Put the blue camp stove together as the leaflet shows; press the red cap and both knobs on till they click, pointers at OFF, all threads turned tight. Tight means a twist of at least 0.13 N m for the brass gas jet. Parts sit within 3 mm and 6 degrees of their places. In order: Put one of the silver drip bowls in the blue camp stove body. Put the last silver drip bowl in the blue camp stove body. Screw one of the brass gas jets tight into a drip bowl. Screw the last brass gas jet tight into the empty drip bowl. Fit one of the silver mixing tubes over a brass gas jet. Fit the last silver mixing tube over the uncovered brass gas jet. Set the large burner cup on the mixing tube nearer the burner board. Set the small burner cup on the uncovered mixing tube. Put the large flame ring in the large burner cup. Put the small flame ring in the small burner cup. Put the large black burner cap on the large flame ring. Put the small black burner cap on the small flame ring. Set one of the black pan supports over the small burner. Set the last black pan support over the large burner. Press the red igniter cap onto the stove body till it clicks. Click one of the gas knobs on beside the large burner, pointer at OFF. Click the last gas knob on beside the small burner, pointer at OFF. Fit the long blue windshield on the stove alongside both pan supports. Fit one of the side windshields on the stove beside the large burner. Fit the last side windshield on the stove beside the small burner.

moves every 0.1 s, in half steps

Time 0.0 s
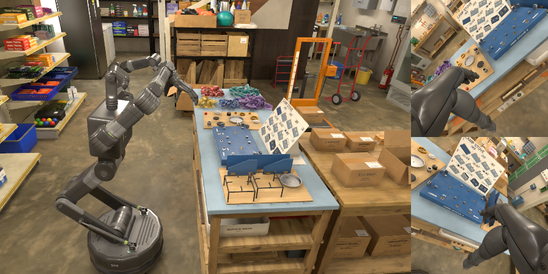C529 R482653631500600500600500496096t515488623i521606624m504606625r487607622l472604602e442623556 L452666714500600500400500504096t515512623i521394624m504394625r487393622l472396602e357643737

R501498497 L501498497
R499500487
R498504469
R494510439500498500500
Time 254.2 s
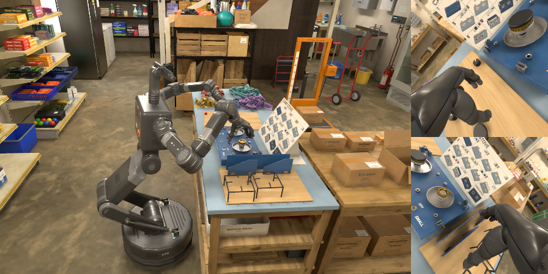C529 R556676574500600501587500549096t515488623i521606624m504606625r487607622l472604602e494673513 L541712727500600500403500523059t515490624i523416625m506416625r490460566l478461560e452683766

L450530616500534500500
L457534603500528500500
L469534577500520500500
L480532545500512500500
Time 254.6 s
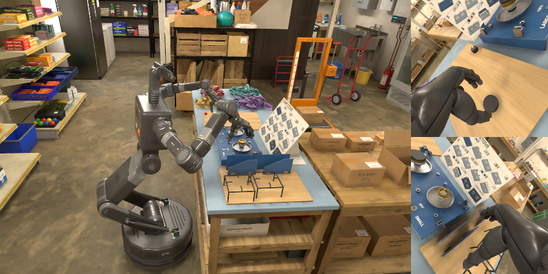C529 R555676574500600500587500549096t515488623i521606624m504606625r487607622l472604602e494673513 L533719746500600500408500539059t515490624i523416625m506416625r490460566l478461560e438687770

L491524517
L496512505
hold
L498498501
hold
L500502500
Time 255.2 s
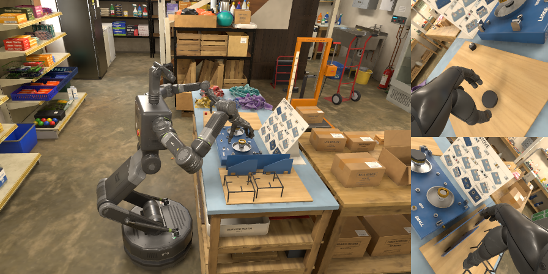C529 R555676574500600500587500549096t515488623i521606624m504606625r487607622l472604602e494673513 L533721747500600500408500540059t515490624i523416625m506416625r490460566l478461560e436688770

L500512500
L500524500e497502499
L500536500e496504500
L498538501t500496500i500504500m500503500
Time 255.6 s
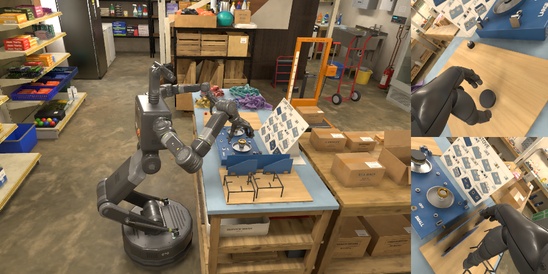C529 R556676574500600500587500549096t515488623i521606624m504606625r487607622l472604602e494673513 L533725747500600500408500540059t515490624i523416625m506416625r490460566l478461560e436688770

L497534499t500490500i500509500m500509500
L498520501t500497500i500501500m500500501
Lt500493500i500502500m500502500r500500499l501500499
Lt500499500i500502500m500502500r500500501l501500500
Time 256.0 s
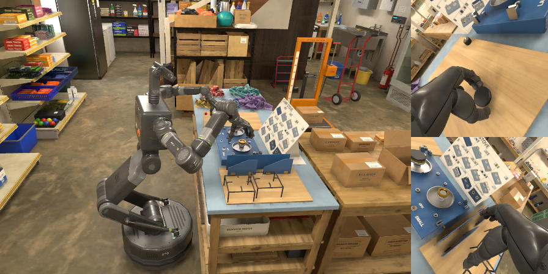C529 R556676574500600500587500549096t515488623i521606624m504606625r487607622l472604602e494673513 L533731747500600500408500540049t515484624i523421625m506420625r490460566l478461559e436690770

Lt500496500i500505500m500505500
L499498498t500497500i500505500m500505500r500500501
Lt500500501i501500500m500502500
Lt500494499i500502500m500502499r500500499l500500499
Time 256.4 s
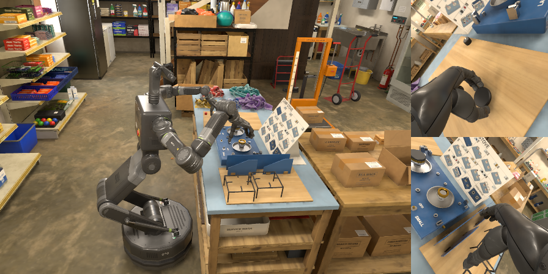C529 R556676574500600500587500549096t515488623i521606624m504606625r487607622l472604602e494673513 L533731747500600500408500540043t515482625i524424625m506425625r490460566l479461559e436690770

Lt501487497i499505499m500505498r500500497l500500497
Lt502482496i499508499m500507498
Lt501485497r500500497
Lt501484497i499510499m500509498r500500497l501499498
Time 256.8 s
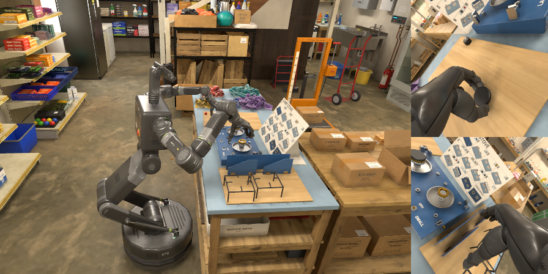C529 R556676574500600500587500549096t515488623i521606624m504606625r487607622l472604602e494673513 L533731747500600500408500540039t515479624i524425625m506425625r490460563l479461557e436690770

L499498498r500500497l501499498
Lr500500497l501499498
Lr500500497l500500498
hold
Li499508498m500507498r500499497l500500498
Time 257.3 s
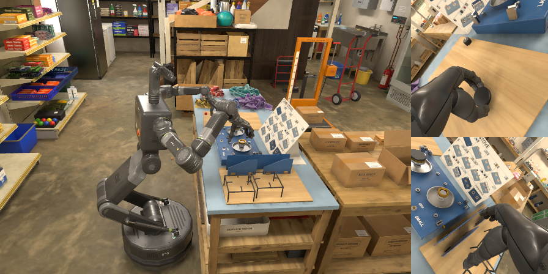C529 R556676574500600500587500549096t515488623i521606624m504606625r487607622l472604602e494673513 L533731747500600500408500540039t515480624i524426626m506426625r491460559l479460553e436690770

L498492501
L498484501
L495468487r499499499l500499499
L487456463
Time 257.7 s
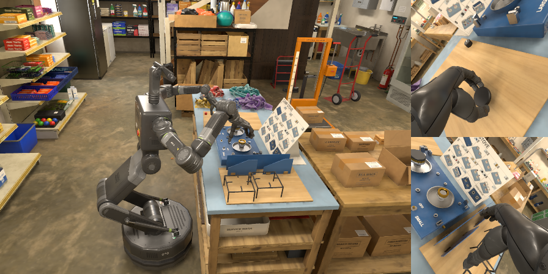C529 R556676574500600500587500549096t515488623i521606624m504606625r487607622l472604602e494673513 L532727745500600500408500540039t515480624i524426625m506426625r490459557l479459552e436689770

L478454429
L472462398r500499499l500499499
L469472379
L474476371
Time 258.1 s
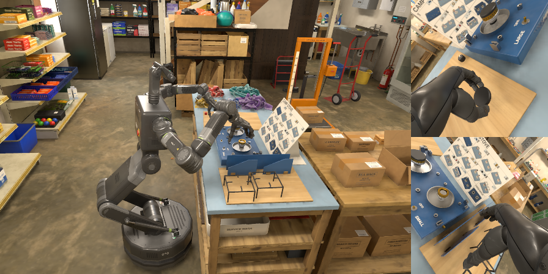C529 R555676574500600500587500549096t515488623i521606624m504606625r487607622l472604602e494673513 L527720725500600500408500540039t515480624i524426625m506426625r490458556l478458551e437688770

L482476369e555490486
L489476365
L497474367
L504474367
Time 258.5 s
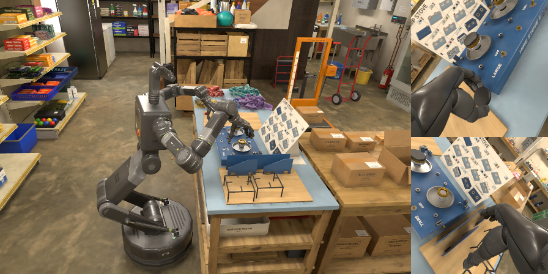C529 R556676574500600500587500549096t515488623i521606624m504606625r487607622l472604602e494673513 L526716698500600500408500540039t515480624i524426625m506426625r490458556l478458551e450686766

L514474368
L524474369
L533474373e610476418
L541474373e604472410
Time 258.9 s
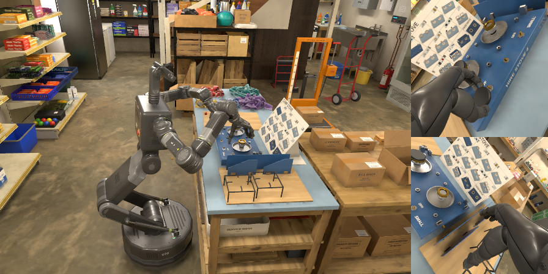C529 R556676574500600500587500549096t515488623i521606624m504606625r487607622l472604602e494673513 L531711672500600500408500540039t515480624i524426625m506426625r490458556l478458551e472684753

L549472380e595472401
L556476383e586476395
L568472387
L574474390
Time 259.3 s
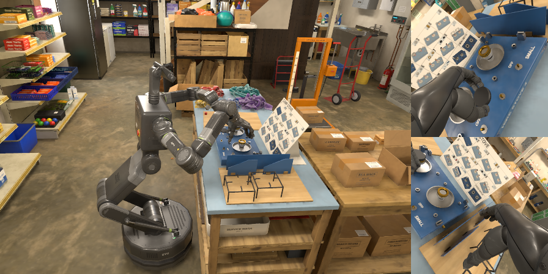C529 R556676574500600500587500549096t515488623i521606624m504606625r487607622l472604602e494673513 L544706649499600500408499540039t515480624i524426625m506426625r490458556l478458551e490678733

L580476396
L583476401499502498500e543460381
L582482411e528438390
L579488425e516428397
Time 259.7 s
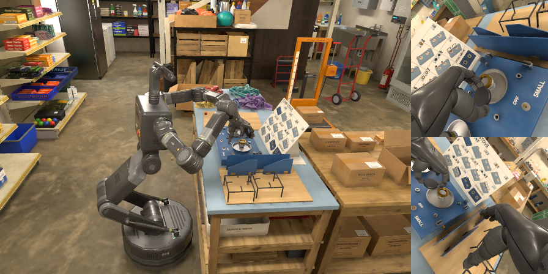C529 R556676574500600500587500549096t515488623i521606624m504606625r487607622l472604602e494673513 L560703629499600501409498541039t515480624i524426625m506426625r490458556l478458551e498670709

L561500447e509456418
L541512471e507486445
L521514488e503508475
Le503506489
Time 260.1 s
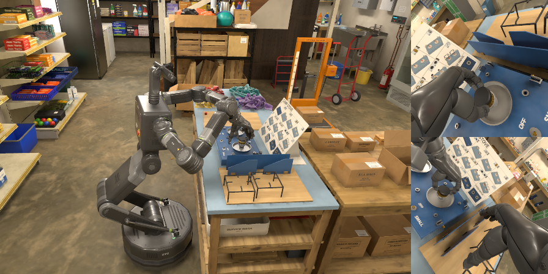C529 R556676574500600500587500549096t515488623i521606624m504606625r487607622l472604602e494673513 L568705623499600500409499541039t515480624i524426625m506426625r490458556l478458551e500665698

L499500503
hold
hold
hold
hold
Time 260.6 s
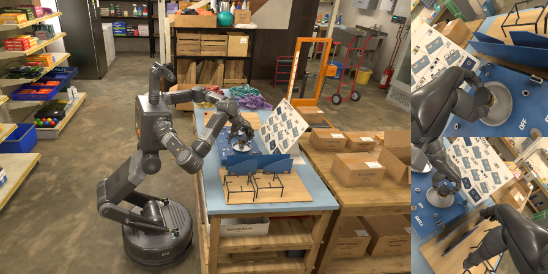C529 R556676574500600500587500549096t515488623i521606624m504606625r487607622l472604602e494673513 L568705623500600500409500541039t515480624i524426625m506426625r490458556l478458551e500666698

L498496504
hold
hold
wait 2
L495498503
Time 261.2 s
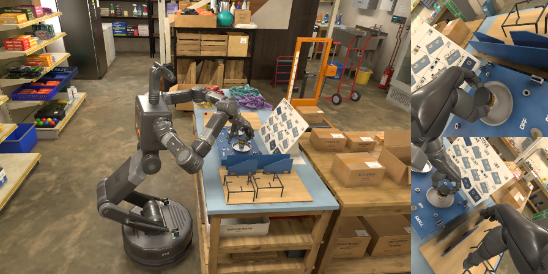C529 R556676574500600500587500549096t515488623i521606624m504606625r487607622l472604602e494673513 L568705623500600500409500541039t515480624i524426625m506426625r490458556l478458551e500666698

L496500505
L496504505
L497508502
L498508501
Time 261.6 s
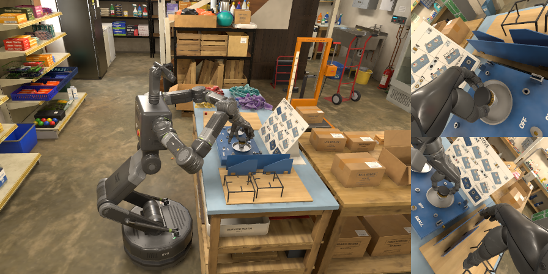C529 R556676574500600500587500549096t515488623i521606624m504606625r487607622l472604602e494673513 L568707624500600500409500541039t515480624i524426625m506426625r490458556l478458551e500666699

L498508501
L498508501
L496508500
L497496502
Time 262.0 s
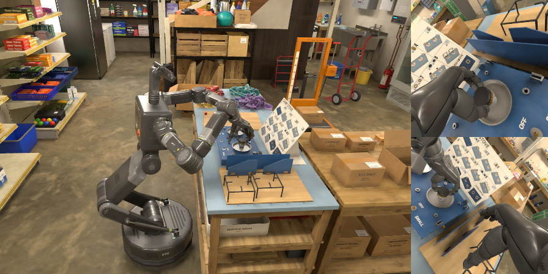C529 R556676574500600500587500549096t515488623i521606624m504606625r487607622l472604602e494673513 L568708624500600500409500541039t515480624i524426625m506426625r490458556l478458551e500667699

hold
hold
hold
hold
hold
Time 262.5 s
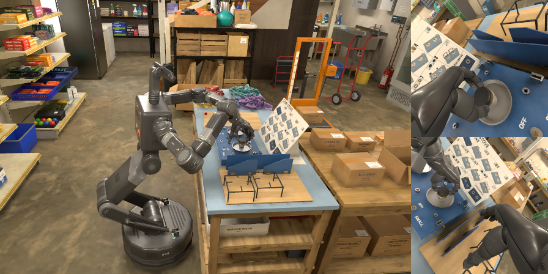C529 R556676574500600500587500549096t515488623i521606624m504606625r487607622l472604602e494673513 L568708624500600500409500541039t515480624i524426625m506425625r490458556l478458551e500667699

Lm500507499r500499500
Lt500492499i500504500m500503500
Lt500501500i500499500m500500499r500501500
Lm500499500r500501500
Lt500501500i500498500m500498500
Lt500502500i500498500m500498500
Lt500503500i500497500m500497500
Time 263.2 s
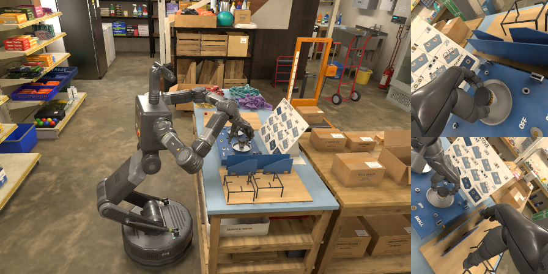C529 R556676574500600500587500549096t515488623i521606624m504606625r487607622l472604602e494673513 L568708624500600500409500541044t515482624i524423625m506423625r490458556l478458551e500667699

Lt500506500i500496500m500496500r500502502l500501501
Lt500504500r500501506l501502505
Lr500501505l500502504
Lr500500504l501502506
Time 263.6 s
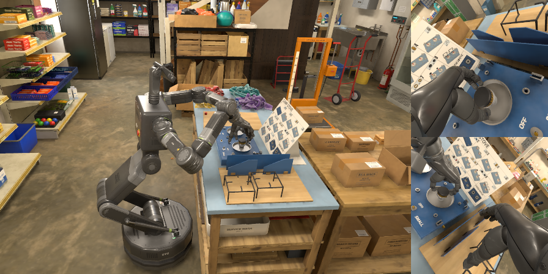C529 R556676574500600500587500549096t515488623i521606624m504606625r487607622l472604602e494673513 L568708624500600500409500541052t514487624i524420625m506419625r490460561l479460555e500667699

Lr500500502l500501504
Lr500500502l501500504
Lr500500502l500500502
Lr500500502
